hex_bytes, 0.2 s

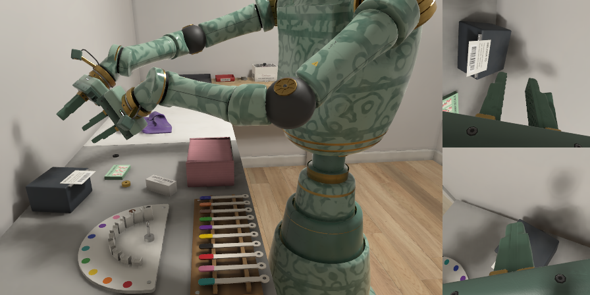R -409 230 830, -66 56 -50, -61 0 79, 0. L -310 255 755, -85 52 12, -51 -86 6, 25. Base. Camera 468, -1 37 93, 100 2 0

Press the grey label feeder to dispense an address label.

7048038B4800800800FBD8006FE89B800800800C5C800800800
